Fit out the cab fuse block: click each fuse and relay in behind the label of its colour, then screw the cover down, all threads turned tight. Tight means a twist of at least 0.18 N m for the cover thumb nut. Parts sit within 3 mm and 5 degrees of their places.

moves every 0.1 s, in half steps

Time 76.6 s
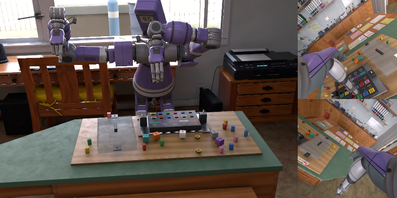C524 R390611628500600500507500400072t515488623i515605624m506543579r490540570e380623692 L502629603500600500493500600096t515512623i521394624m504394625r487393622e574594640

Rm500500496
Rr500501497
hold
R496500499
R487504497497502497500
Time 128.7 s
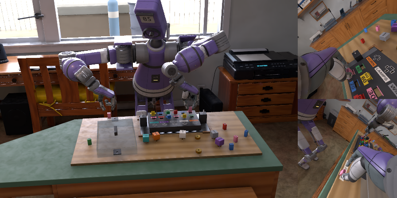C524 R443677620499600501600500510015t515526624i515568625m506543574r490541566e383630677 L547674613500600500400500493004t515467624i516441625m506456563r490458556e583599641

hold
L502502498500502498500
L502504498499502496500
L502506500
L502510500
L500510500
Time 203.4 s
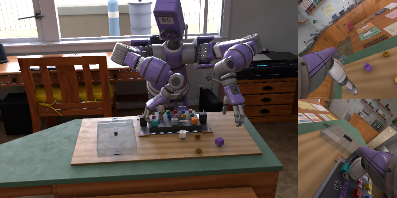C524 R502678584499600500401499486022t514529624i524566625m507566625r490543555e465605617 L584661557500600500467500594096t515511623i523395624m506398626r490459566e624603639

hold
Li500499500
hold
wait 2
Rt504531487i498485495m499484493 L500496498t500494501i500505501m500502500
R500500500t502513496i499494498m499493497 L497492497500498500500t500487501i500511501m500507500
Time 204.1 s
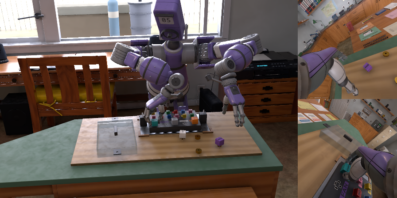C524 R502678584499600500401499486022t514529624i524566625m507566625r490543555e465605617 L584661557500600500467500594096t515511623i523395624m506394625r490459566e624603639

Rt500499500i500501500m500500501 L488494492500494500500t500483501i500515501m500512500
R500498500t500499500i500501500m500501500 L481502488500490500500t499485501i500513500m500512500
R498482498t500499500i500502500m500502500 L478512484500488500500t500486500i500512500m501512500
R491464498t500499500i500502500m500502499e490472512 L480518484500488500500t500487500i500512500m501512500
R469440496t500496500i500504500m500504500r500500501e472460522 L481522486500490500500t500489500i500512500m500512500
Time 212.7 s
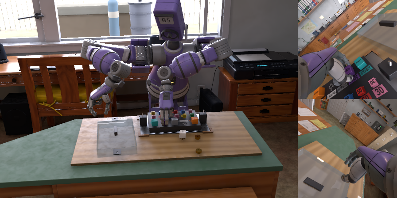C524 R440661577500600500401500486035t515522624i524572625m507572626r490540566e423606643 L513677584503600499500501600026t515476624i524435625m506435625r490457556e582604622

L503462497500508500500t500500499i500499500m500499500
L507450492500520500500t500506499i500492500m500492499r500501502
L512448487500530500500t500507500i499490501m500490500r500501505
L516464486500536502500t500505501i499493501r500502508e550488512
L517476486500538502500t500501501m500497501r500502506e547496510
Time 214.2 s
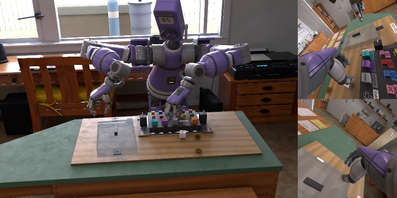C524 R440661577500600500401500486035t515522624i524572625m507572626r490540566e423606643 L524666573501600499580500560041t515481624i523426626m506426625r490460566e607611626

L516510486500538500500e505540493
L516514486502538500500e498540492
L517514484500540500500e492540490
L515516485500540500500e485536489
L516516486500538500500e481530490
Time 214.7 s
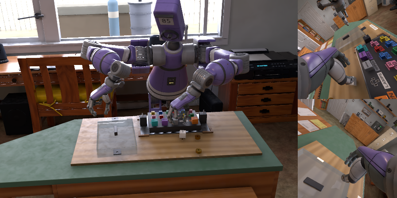C524 R440661577500600500401500486035t515522624i524572625m507572626r490540566e423606643 L529670569500600499597500524041t515481624i523426626m506426625r490460566e606622624

L516516486500540500500
L515522485500538498500
L513522485500536498500
L512518489500530500500
L510518492500524500500
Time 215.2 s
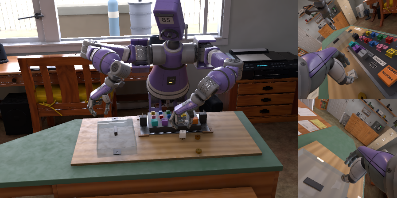C524 R440661577500600500401500486035t515522624i524572625m507572626r490540566e423606643 L533675566499600500600501492041t515481624i523426626m506426625r490460566e598629621

L507514492500516498500
L503512497500510498500
L502508498
L502504498500502500500
hold
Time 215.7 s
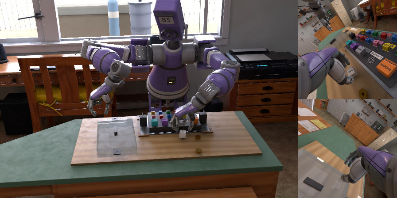C524 R440661577500600500401500486035t515522624i524572625m507572626r490540566e423605643 L534677565500600500599500484041t515481624i523426626m506426625r490460566e594630620

L500500500
hold
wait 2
R505492495t500504500i500495500m500496500 L498510500
R514486489t501504500i500498500m499497499r500500499 L496518499t500498500i500504500m500503500
R535496474t500501500r501500500 L498524498t500495500i500506500m500505500
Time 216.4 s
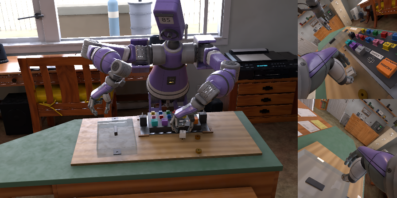C524 R441659575500600500401500486030t515525624i524569625m507569625r490540566e425605641 L533679565500600500599500485040t515481624i523426626m506426625r490460566e594631620

R553512462t500501500i500499500m500498500r501500500 L500524500i500506500m500505500
R560526457t501507498i499496499m500496499r500500499 L500520500502500500500t500496500i500506500m500505500
R555536462t500501500i500499500m501500500r499500500 L500512500t500496500i500506500m500505500
R541536471t500507499i500497500m500498499r499500499e538508467 Lt500496500i500506500m500505500
R530534477t499498501i500500501m500501501r500500501e533508473 Lt500496500i500507500m500505500
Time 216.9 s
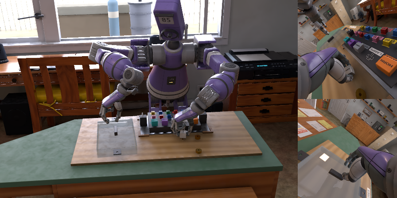C524 R455667566500600501401500486024t515528624i524567625m507567625r490540565e437606629 L533683565500600500599500485026t515475624i523435626m506434626r490460566e593634620

R517524486498502498500t500502500i500499500m500498500r501500500 Lt500497499i500503499m500501499
R507516494t500496501i500501500m500501501r500500501 L500502500t501490498i500505498m500503498r500500498
R502508500 Lt502483495i499507497m500506497r500500497
R500504500 L500500500t502482495i499508497m500507497
L500490502500494500500t502482495i498509497m499508497r500500497e513488503
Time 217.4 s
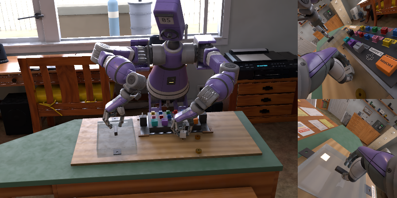C524 R458670564500600500401500487026t515527624i524567625m506567625r490540566e439607627 L533684565500600500599500485023t515474624i524437626m507435625r490460563e593634620

R500500500 L501480506500488500500r500500497e523482503
L502474508498478500500e539480508
L502474512500470500500r500500497
L505476513500466500500
L503478516500464500500r500499497
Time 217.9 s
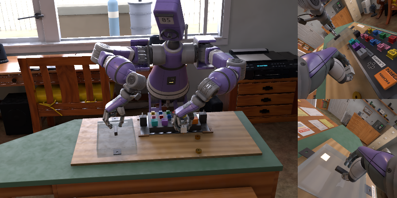C524 R458670564501600500401500487026t515526624i524567625m506567625r490540566e439607627 L534677567501600500600499507023t515474624i523437625m506435625r490460559e604629623

L503480516500464500500
L503482516500464502500
L503484514500464502500r500499499e532466518
L503484514500464500500
L503484516500464500500
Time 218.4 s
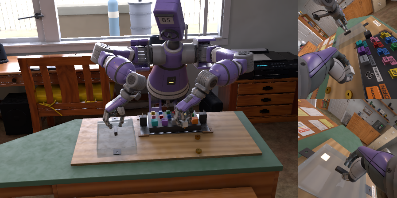C524 R458671564501600500401500487026t515526624i524567625m506567625r490540566e439607627 L534673571500600500592500540023t515474624i523437625m506435625r490458556e613620627

L503486516500464500500r500499499
L503486516500464500500
L503488516500462500500
L503490514500462502500
L503490514502464502500e498464509
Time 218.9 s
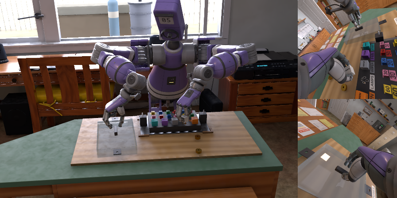C524 R458670564501600500401500487026t515526624i524567625m506567625r490540566e439607627 L535669575500600499573500569023t515474624i523437625m506435625r490457556e617612631

L503490514502464500500e495466507
L503490516500464498500e493470506
L503494516500464500500
L503494514500462500500
L501496514500462500500
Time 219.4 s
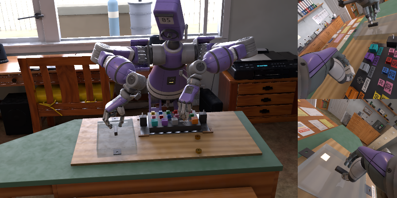C524 R458670564500600499401500487026t515526624i524567625m506567625r490540566e439607627 L536667579500600500548500588023t515474624i523437625m506435625r490457556e615604632

L501496516500464500500
L503500516500464500500
L503502514500464500500e481484496
L503508514500464500500e476488493
L503512514502466500500e476494491
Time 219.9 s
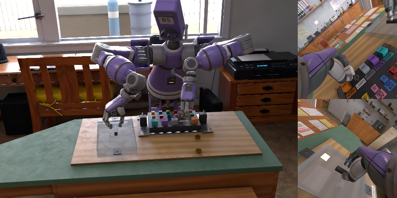C524 R458671564500600500401500487026t515526624i524567625m506567625r490540566e439607627 L537667583500600499512501599023t515474624i523437625m506435625r490457556e611601631

L502520512502472500500e479500490
L502524510500478500500
L501524506500486500500
L501518504500492500500
L500512502
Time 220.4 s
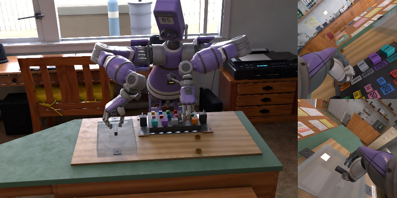C524 R458670564500600499401500487026t515526624i524567625m506567625r490540566e439607627 L538673586500600500494500600023t515474624i523437625m506435625r490457556e607602629

hold
L500502500
hold
hold
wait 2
L500502498500494500500
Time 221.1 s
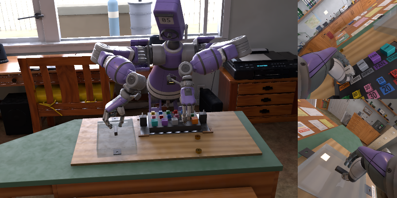C524 R458670564500600500401500487026t515526624i524567625m506567625r490540566e439607627 L538674586500600500493500600023t515474624i523437625m506435625r490457556e607603628

L497504497498488500500
L498506498
L500510498
L500512500
L500510500
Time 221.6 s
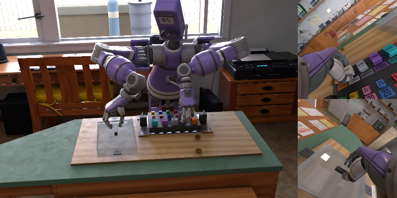C524 R458670564500600499401500487026t515526624i524567625m506567625r490540566e439607627 L537676585500600499488501599023t515474624i523437625m506435625r490457556e605604627

hold
hold
L500512500t502479494i499512496m500509497
L500520500t503468488i498518494m500514495r500500501
L500526502t504464485i497520493m500516493
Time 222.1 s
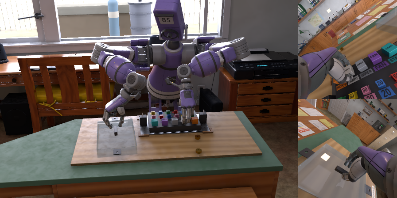C524 R458670564500600499401500487026t515526624i524567625m506567625r490540566e439607627 L537677585500600499488501599022t514474624i524438625m506436625r490457556e605605627

L502530502t504463485e495510495
L502532500t505464485m499517493
L502532500r500500499
hold
hold
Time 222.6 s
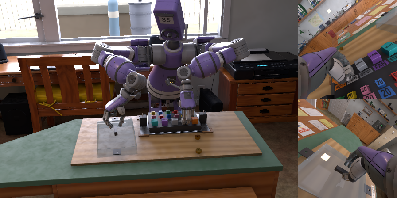C524 R458670564500600499401500487026t515526624i524567625m506567625r490540566e439607627 L537678585499600498488502599022t514474624i523438625m507436624r490457556e604605627

L502516500
L502504500
L500502500
hold
hold
R500508498 L500502500t502480495i499510497m499509497
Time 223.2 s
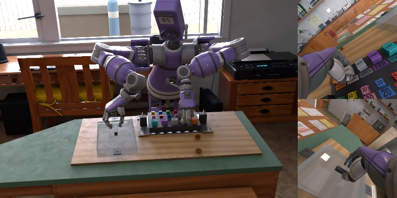C524 R458670564500600499401500487026t515526624i524567625m506567625r490540566e439607627 L537678585500600499488501599022t514474624i523438625m507436625r490457555e604605627

R500518498502500502500t500503500i500498500m500497500 L500500500t500501500i500501500m500501500
R500524498t500505500i500495500m500495500 Li500499500m500499500
R500524500t500505500m500495500 L500498500t500501500i500498500m500499500
R500518500t500505500i500495500m500495500 L502484502t500501500i500498500m500498500
R500512500t500504500i500495500m500495500 L504462499t500502500i499498500m500498500
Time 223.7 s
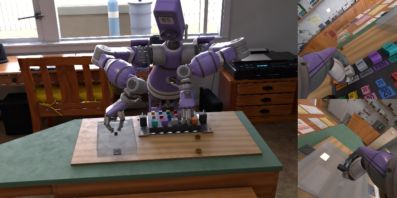C524 R458676564500600501401500487015t515532624i524562625m506562626r490540566e440610626 L537677585500600499488501599027t514477624i523435626m507434625r490457555e605604627

Rt500504500i500495500m500494500 L514436491t501505500i500493500m500494500r500501504e517464521
Rt500499500i500495500m500499500 L529418482t501502500r500503506e527458529
Rt500505498i500498499m500497498 L547418470r500503507e540466534
R500502500t501515495i499495498m499494497r500500498 L565432460r500501506
Rt502524491i498491496m499490495r500500497 L578452453502500500500r500500504
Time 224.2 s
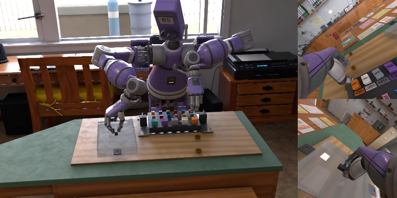C524 R458676564500600501401500487010t515533624i524558625m506558625r490540566e440610626 L547658579500600499488501599036t515479624i523428626m507428625r490460563e613597635

Rt503525491i498490496m499489495 L587470447t500499501r500499503
Ri498489496r500500497 L590488444
R500498500r500500497 L589502446t500499500r500500501e537518519
R502482502500498500500 L589512446e530518514
R507460505500494500500r500501497 L583518450
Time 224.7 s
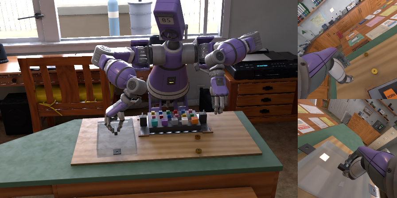C524 R458676564500600501401500487009t515535624i524558625m506558625r490540561e440610626 L569654566500600500488500599035t515478625i523428626m507428625r490460566e625601640

R525436513500484500500 L569522459500500500500
R543420521500474500500e496456519 L553524468
R555422527500466498500m500488494r500501497e496454521 L535520480
R558438531500462500500e496464519 L520518490
R558454531500462500500e497474515
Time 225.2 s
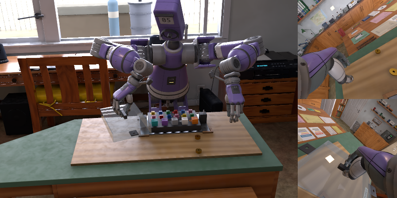C524 R469657570500600500407500462009t516535624i524559625m507558625r490542557e438600631 L584660557500600501489499599035t515478624i523428626m507428625r490460566e628606641

R560458530502462500500t502522491r500501499e501476512
R560466530502462500500e500480510
R560470530500462500500e502480510
R560474530500460498500
R560478530502460498500
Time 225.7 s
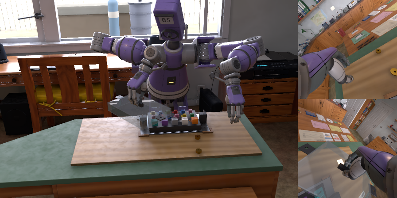C524 R485648578500600500427500431009t516535624i524559625m507558625r490543556e439595634 L584661557500600500488500599035t515478624i523428626m507428625r490460566e628607641

R560482530502462500500 L500500500
R562486532500462500500e505506493
R560490530500462498500
R558494531502462498500
R560498530500462500500
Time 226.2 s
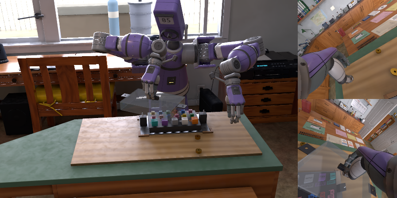C524 R502645586500600500457500410009t516535624i524559625m507558625r490543556e440595633 L584661556500600500488500599035t515478624i523428626m507428625r490460566e628607641

R560504530500462500500e511516483
R560510530502462500500e510522479
R558518531502462500500e513514483
R560532530500462498500e517510484
R558548531500464498500
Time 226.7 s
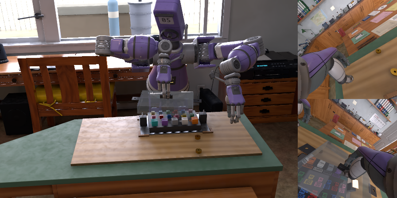C524 R518650595500600500492500400009t516535624i524559625m507558625r490543556e444598628 L584661556500600500488500599035t515478624i523428626m507428625r490460566e628607641

R542558524500472500500
R526560515500482500500
R512546508502492498500
R505530503
R500514500500500500500
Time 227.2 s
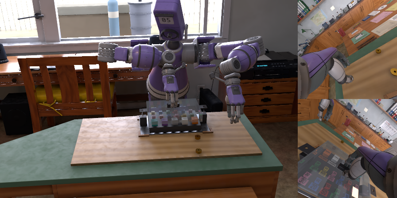C524 R524663599500600501507501400009t516535624i524559625m507558625r490543556e447605624 L584661556500600500488500599035t515478624i523428626m507428625r490460566e628607641

R500504500
hold
hold
hold
hold
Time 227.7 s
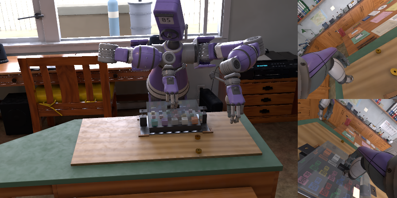C524 R525664599500600501507501400009t516535624i524559625m507558625r490543556e447605623 L584661556500600500488500599035t515478624i523428626m507428625r490460566e628607641

hold
R500500500498498500500
R500504500496498501500
R500506500496498501500
R500508500
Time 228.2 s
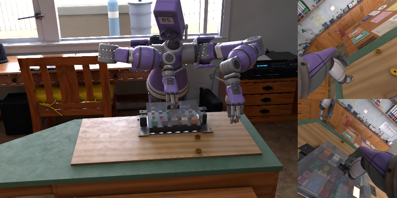C524 R524665598499600498508499400009t516535624i524559625m507558625r490543556e447606623 L584661556500600500488500599035t515478624i523428626m507428625r490460566e628607641

R500510500
R500510500
R500510502
R500508502
R500508500e504500499
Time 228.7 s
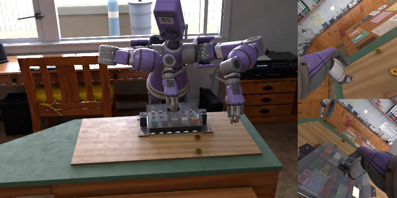C524 R524668599499600498508498400009t516535624i524559625m507558625r490543556e448607623 L584661556500600500488500599035t515478624i523428626m507428625r490460566e628607641

R500508500e504500499
R500510500e504500499
R500510500
R500506500
hold
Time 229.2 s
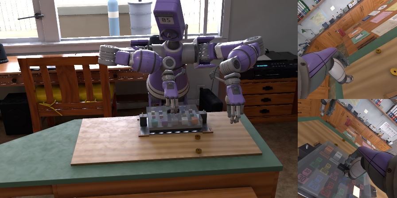C524 R525670598499600498508498400009t516535624i524559625m507558625r490543556e448608622 L584661557500600500488500599035t515478624i523428626m507428625r490460566e628607641

hold
R500502500t501512496i499494498m499494497
R500500500t500500501i500499500m500499500
Rt500499500i500501500m500501500
R500498500
R503488497i500501500m500501500
R510474488500496500500t500500499i500502500m500501500
R525466464500488500500t500493500i500507500m500508500r500499502
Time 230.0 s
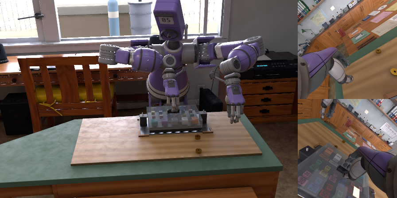C524 R525668598499600498509499400014t515531625i524560626m507560626r490543556e448606622 L584661557500600500488500599035t515478624i523428626m507428625r490460566e628607641

R541466440500482500500t500489500i500511500m500511500r500499505
R552482428502476500500t500490500m499509500r500499505
R557498421502472500500t500495500m499505500r500499506e541508481
R557514421500472500500t500499500r500499505
R557526421500474498500t500501500r500499504
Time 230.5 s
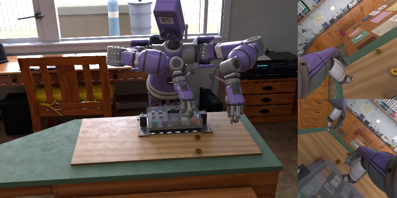C524 R541665576499600500533500406035t515521624i524571626m507571626r490541564e458608618 L584661557500600500488500599035t515478624i523428626m507428625r490460566e628607641

R552542428500476498500
R542550438500480500500
R531554455500484500500r500500501
R521552473500490498500e523528491
R510540488
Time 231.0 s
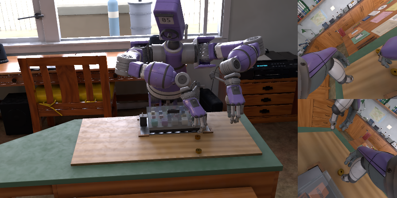C524 R549676564499600501546501411034t515522624i524571626m506572626r490540566e468618613 L584661556500600500488500599035t515478624i523428626m507428625r490460566e628607641

R503524495498498500500
R500514498
hold
R500502500
hold
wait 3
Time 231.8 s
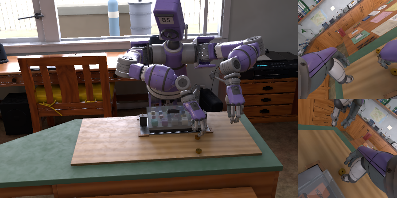C524 R550680563499600500547500412034t515522624i524571626m506572626r490540566e469619613 L584661557500600500488500599035t515478624i523428626m507428625r490460566e628607641

R500510502500498498500
R500520502t500503500i500496500m500497500
R500528500t500505500i500494500m500494500
R500528500i500494500
R500522500t499504500i499494500m500494500
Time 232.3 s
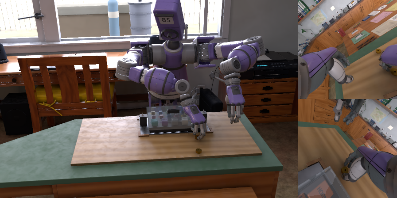C524 R550685563500600500548500412025t516526624i524566626m506567626r490540566e469623613 L584661557500600500488500599035t515478624i523428626m507428625r490460566e628607641

R500514500t499504500i499494500m500494500
R500506500t500504500i500494500m500494500
Rt500501499i500498499m500499499
Rt501507498i500497498m500498498r500500499
R500502500t502513497i499495498m500496498r500500497
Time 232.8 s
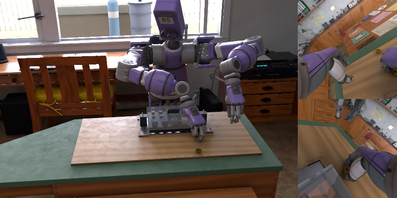C524 R550687564500600500548500412021t515527624i524562626m507562626r490540566e469624613 L584661557500600500488500599035t515478624i523428626m507428625r490460566e628607641

Rt502516496i499493498m499494498
R500498500r500500497
R498482500500498500500i498492497m499493497r500500497
R494460501
R482434510500492500500r500500497e473460510 Le500500500
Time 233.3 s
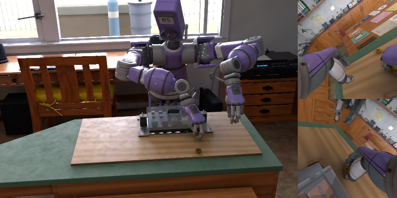C524 R549683564500600500549500413018t515529624i524562625m506562625r490541561e468622613 L584661556500600500488500599035t515478624i523428626m507428625r490460566e628607641

R465420520502486500500e452452516 Le500500500
R443420528502480500500t501514496i499492498m500494498r500501497
R426434538500472500500
R413452545500468500500
R408466548502464500500r500501498
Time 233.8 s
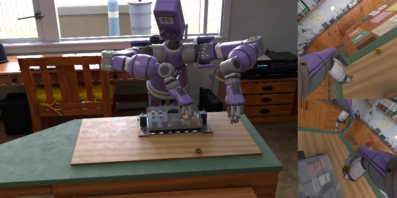C524 R533664572500600499566499425018t515529624i524562625m506562625r490541558e448614621 L584661556500600500488500599035t515478624i523428626m507428625r490460566e628607641

R406480549502464500500e404508557
R402490549502464500500e411512562
R402498549502464502500
R403504551502462502500
R404512551502462500500
